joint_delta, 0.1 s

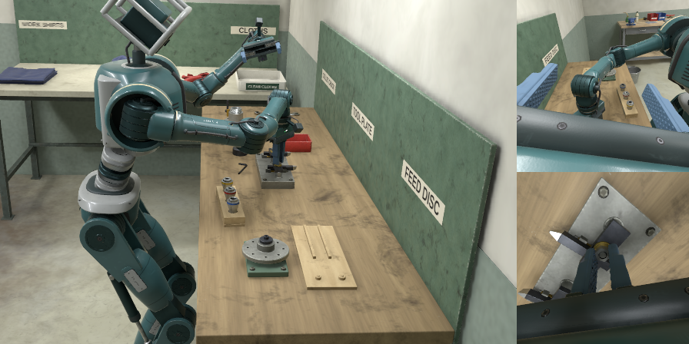R joints 78 -8 -77 65 -108 99 111, 466 106 79, 0 -1 -100, -65 -76 0, 16. L joints 48 54 -4 91 -37 90 -61, 412 270 399, -2 -100 -7, -96 4 -28, 110. Torso joints 386. Base. Camera 214 -1731 758, 9 93 -36, 100 -9 4

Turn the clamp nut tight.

R486497519501480513781491 L500500500501500500500500 B500500500
